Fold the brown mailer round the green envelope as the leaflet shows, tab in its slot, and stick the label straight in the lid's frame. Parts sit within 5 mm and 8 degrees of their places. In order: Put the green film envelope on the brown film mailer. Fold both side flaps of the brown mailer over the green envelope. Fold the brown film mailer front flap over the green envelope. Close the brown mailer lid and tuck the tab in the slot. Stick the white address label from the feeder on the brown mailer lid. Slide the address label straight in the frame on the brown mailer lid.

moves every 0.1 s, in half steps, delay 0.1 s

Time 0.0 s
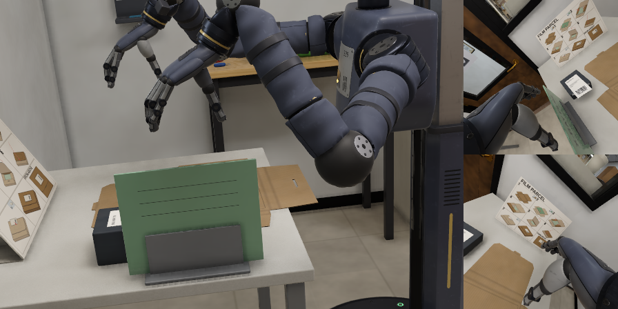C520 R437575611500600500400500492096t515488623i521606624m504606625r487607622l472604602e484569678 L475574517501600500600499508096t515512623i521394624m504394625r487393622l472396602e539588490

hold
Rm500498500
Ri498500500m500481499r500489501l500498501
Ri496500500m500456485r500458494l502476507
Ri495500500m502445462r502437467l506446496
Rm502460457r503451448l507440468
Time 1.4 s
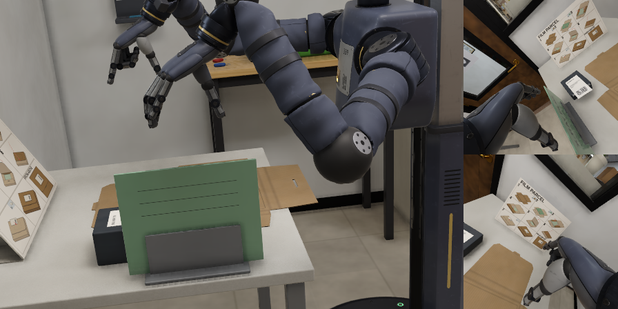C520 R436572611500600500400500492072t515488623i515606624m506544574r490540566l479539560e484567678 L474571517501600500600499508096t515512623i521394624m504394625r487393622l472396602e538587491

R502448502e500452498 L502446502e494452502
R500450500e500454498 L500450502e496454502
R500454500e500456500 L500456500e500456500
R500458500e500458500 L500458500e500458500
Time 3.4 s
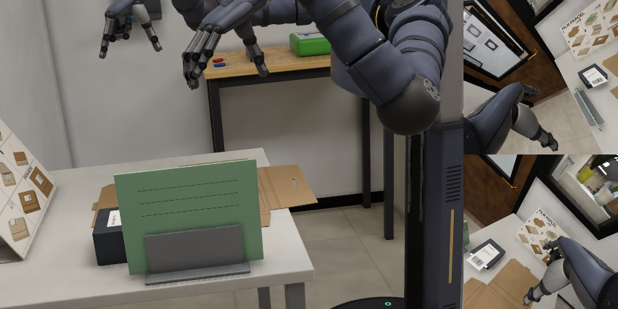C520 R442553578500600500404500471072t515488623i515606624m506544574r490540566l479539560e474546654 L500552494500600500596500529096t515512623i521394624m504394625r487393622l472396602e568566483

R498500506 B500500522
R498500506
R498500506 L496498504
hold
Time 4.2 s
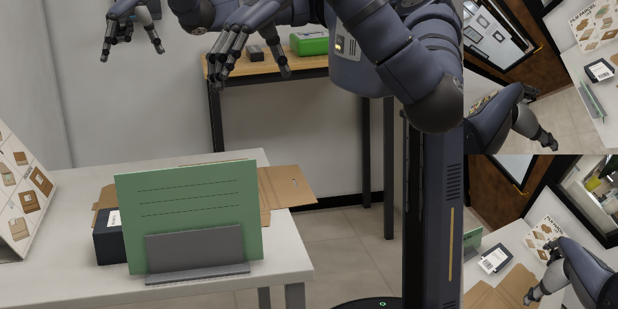C520 R444553573500600500406500467072t515488623i515606624m506544574r490540566l479539560e473546650 L504551491500600500594500533096t515512623i521394624m504394625r487393622l472396602e573565482

hold
hold
hold
R502510522500496500500t500508502i500492502e493498534 L491512507500488500500t500492501i500508501m500508500r500509500l500506503e504498498
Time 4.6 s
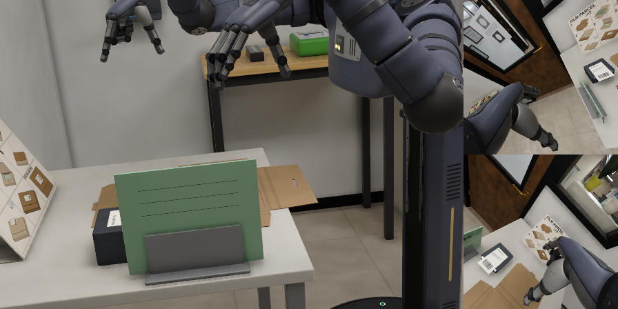C520 R443553573500600500406500467072t515488623i515606624m506544574r490540566l479539560e473546650 L504551492500600500594500533096t515512623i521394624m504394625r487393622l472396602e573566482

R502520544500492500500t500512501i500489501e491504561 L481522516500478500500t500489501i500512501m500512500r500512500l500509505e504492496
R499524556500492500500t500512501i500488501e493518566 L476524522500474500500t500487501i500513501m500512500r500512500e498488498
R499526558500492500500t500510498i500489494 L476524522500472500500t500488500i500511500m500512500r500512500l501506503e496488498
R502524554500492500500t500509493i500488487 L476528518500474500500t500488500i500511500m500512500r500512500l501509503e492488499
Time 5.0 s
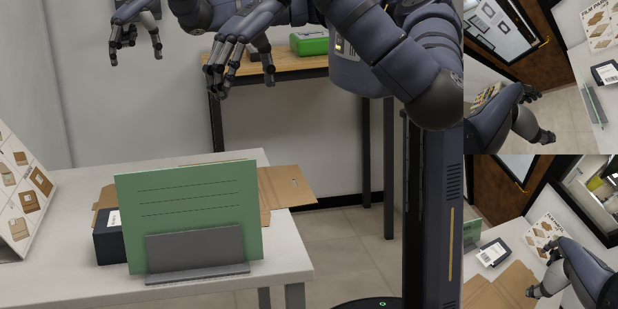C520 R444558584499600500408499462050t515502624i515590624m506544574r490540566l479539560e471550664 L499557496501600500586499550073t515497625i521410626m504408625r488408622l472405607e572563481

R502524548500490498500t500512485i500488483 L477528516500474502500t500488500i500510500m500512500r500512500l501510502e488490501
R502524550500490498500t500510485i500494490 L476526518500474502500t500488500i500511500m500512500r500512500l500513501e484490503
R502524554500492500500t500504491i501497495 L476526518500474500500t500489500i500511500m500511500r500511500e482490503
R502524554500492500500t500501498i500501500 L476526520500474500500t500497500i500502500m500501500r500505500l499506498e473488506
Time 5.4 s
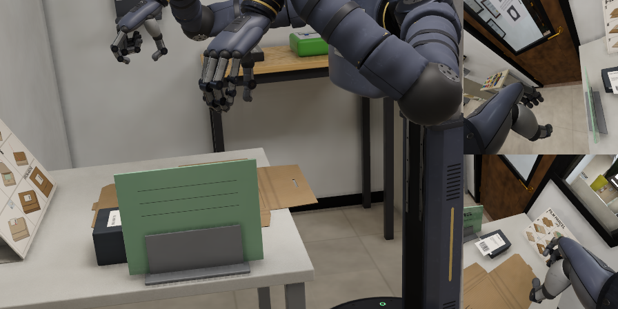C520 R444563595499600500411499455031t516515609i516578609m506544574r490540566l479539560e472555677 L494563499500600500574500567044t515483625i521424626m504424625r488424622l473421610e569561482

R502524552500492498500t500504500i500496499m500500499r500500499l500500499 L476528520500474500500t501485497i500508498m500504499r500503500l499504499e473490506
R502524550500492498500t500503498i500499499m500500501r500501500 L478528518500474500500t500498500i500502500m500503500l500503500e471490508
R502524550500492500500t500504499i500496499m500500499r500500499 L479528516500474500500t500491498i500508499m500505499e469490510
R502524552500490500500t500500498i500501500m500500501r500500501l501500500 L476526518500474500500t499505501i500499500m500501500e471482508
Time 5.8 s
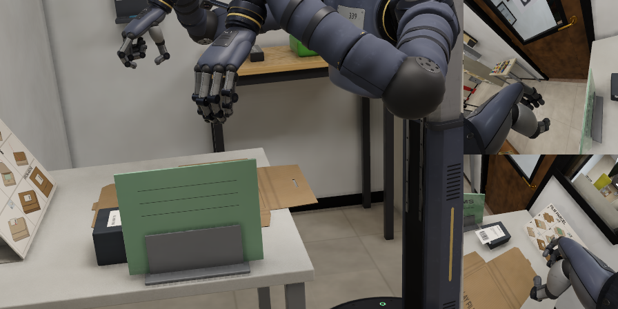C520 R445569607500600500414500450027t516518608i516576608m506544574r490540566l478539559e476560689 L489569503500600500559500581031t515475624i521430625m504428625r488427622l472425609e563559484

R502524552500490500500 L476526520500474500500i500498500e471472508
R502524552500492500500 L476526518500474500500e469468510
R502524552500492500500 L476526518500474500500e467468511
R502524552500492500500 L478526518500474500500e467468513
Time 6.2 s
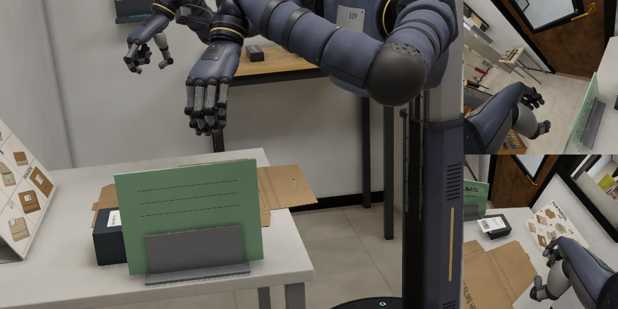C520 R445574619499600500417499444028t516517606i516577608m506544575r490540567l479539559e481563702 L483575508500600500541500591036t515479624i521428625m504428625r488427622l473425609e556552486

R502524552500492498500e532516551 L478526518500474500500e467470515
R502524552500490498500 L476528518500474500500e464472517
R502524552500490500500 L476528518500472500500e462480521
R502524552500492500500 L476526518500472502500
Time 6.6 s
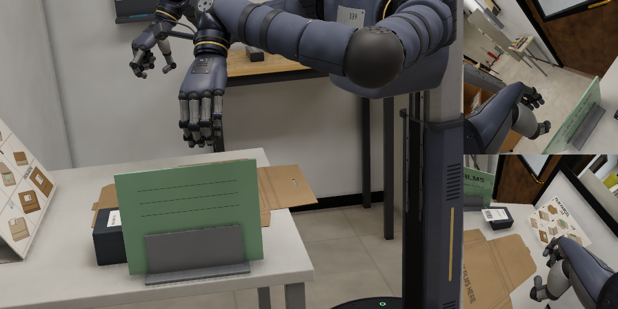C520 R446579629500600500421500439028t516517606i516577608m506544575r490540567l479539559e487566711 L479581511500600500524500597036t515479624i521428625m504428625r488427622l473425609e550548488

R502524552500492500500 L478526518500474502500
R502524550500492500500 L478528518500474500500
R502524550500492500500 L476526518500474500500e462476529
R502524552500492500500 L476526518500474500500e461478531
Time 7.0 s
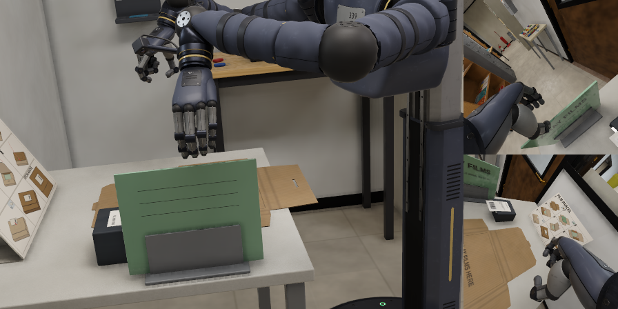C520 R446584640500600500425500434028t516517606i516577608m506544575r490540567l479539559e496565723 L474587515500600500504500600036t515479624i521428625m504428625r488427622l473425609e542546494

R502522550500492500500 L479524516500476500500e463486531
R502514530 L487516511500486500500e483496517
hold
hold
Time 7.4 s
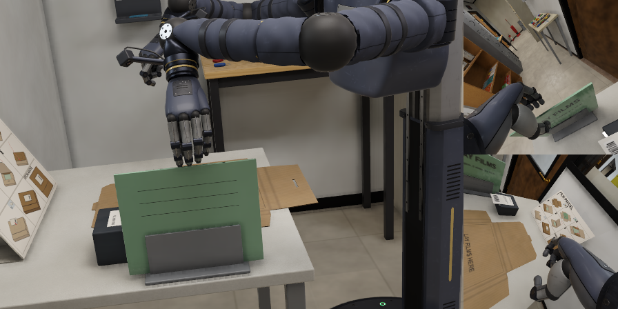C520 R446588649500600500428500430028t516517606i516577608m506544575r490540567l479539559e505561731 L470591518500600500489500599036t515479624i521428625m504428625r488427622l473425609e535542500

hold
hold
hold
R500500502 L500500502
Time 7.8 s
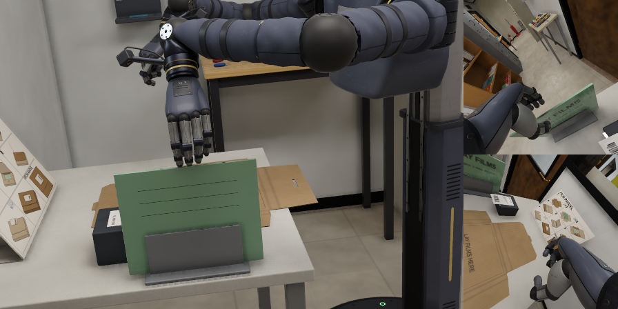C520 R446588648500600500428500431028t516517606i516577608m506544575r490540567l479539559e504562731 L470591518500600500490500599036t515479624i521428625m504428625r488427622l473425609e535542500

R500500502
hold
hold
hold
L500510500t500495500i500504500m500504500r500505500l500504500
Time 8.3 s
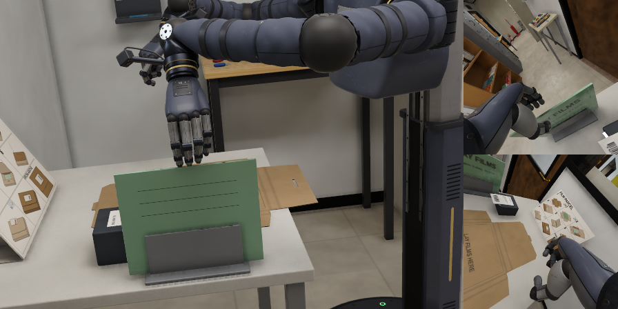C520 R446588649500600500428500431028t516517606i516577608m506544575r490540567l479539559e505562731 L470591518500600500490500599036t515479624i521428625m504428625r488427622l473425609e535542500

L502522500e500498500
L504528498500498500500t500495500i500504500m500504500r500505500l500504500e500494500
L502526498t500496500i500504500m500504500r500504500l500505500e502500498
L502528498t500497500i500504500m500504500r500503500e500502500
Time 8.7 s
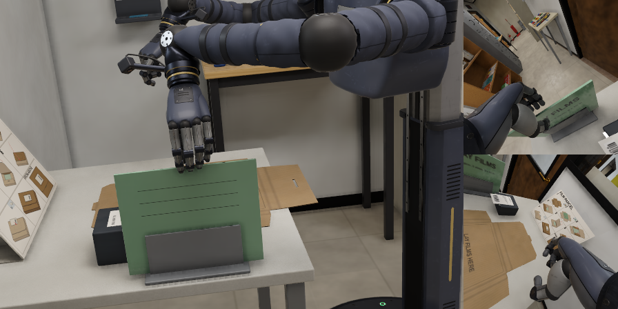C520 R446588649500600500428500431028t516517606i516577608m506544575r490540567l479539559e505561731 L471596518500600500489500599027t515474624i521432625m504432625r488432622l472430609e535542500

L502526498t501497499i500501500m500501500r500504500l500505500e498498502
L502516498t500498500i500502500m500502500e498492502
L502508500t500497500i500504500m500504500r500505500l500506500e498492502
Lr500505500l500506500e500496500
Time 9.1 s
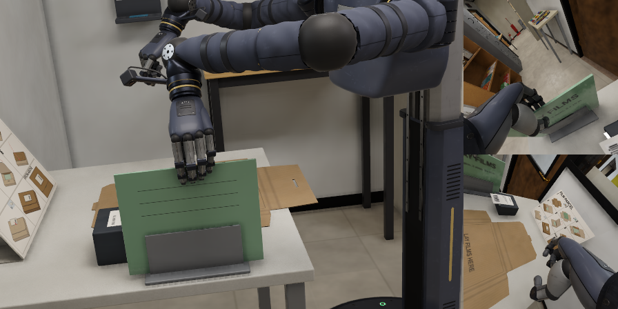C520 R446588649500600500428500431028t516517606i516577608m506544575r490540567l479539559e505561731 L471600517500600499489501599020t515470624i521435625m504435625r488437622l472435609e535541500

L500502500t500497500i500504500m500504500r500505500l500506500
Lt500497500i500504500m500504500r500505500l500506500
L500500500t500496500i500504500m500504500r500505500l500506500
Lt500496500i500505500m500504500r500506500
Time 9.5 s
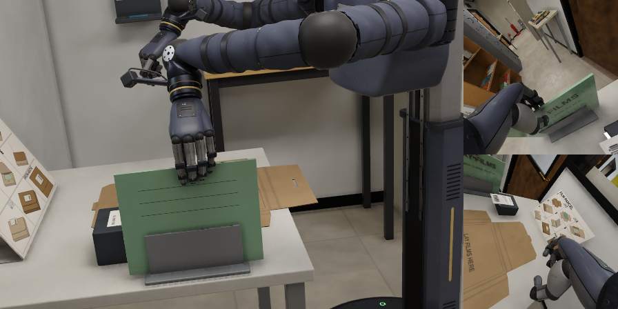C520 R446588649500600500428500431028t516517606i516577608m506544575r490540567l479539559e505561731 L471601518500600500489500599011t515467624i521441625m504441625r488443622l472443610e535541500

Lt500496500i500505500m500504500r500505500
Lt500496500i500505500m500504500r500500499
Lt500501500i500505500m500505500
Lt500499500i500501500m499500500r500502499l501501500
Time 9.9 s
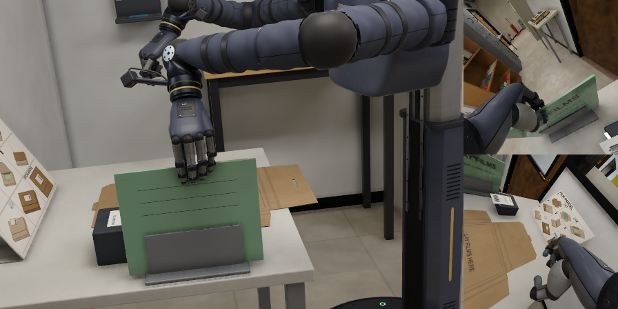C520 R446588649500600500428500431028t516517606i516577608m506544575r490540567l479539559e505561731 L471601517500600500489500599003t515464624i521445626m504445625r487446622l472446610e535541500

Lt500493498i500503498m500501499r500501500
L500496502t501487496i499505497m500502498l500502499
L500476502t501485495i499507497m501503498r501502499e502474502
L500452500r501503499e504450504
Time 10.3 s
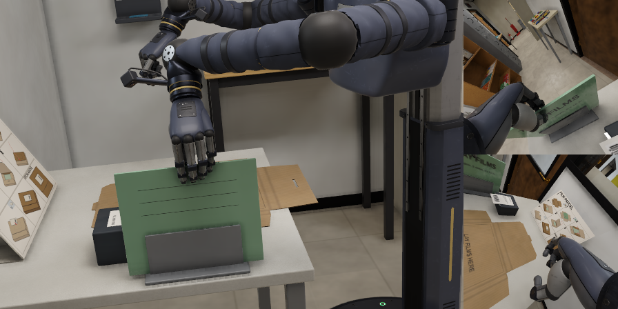C520 R446588649500600500428500431028t516517606i516577608m506544575r490540567l479539559e505561731 L471601517500600500489500599002t515462624i521446625m504446625r487446622l472447610e535541500

L502428500i500508497m500504498e505430508
L502416502r500502499l501501500e509414515
R504502500 L502412506500502500500m500503499e512404523
R506508502500498500500 L505418514502506498500e516410525
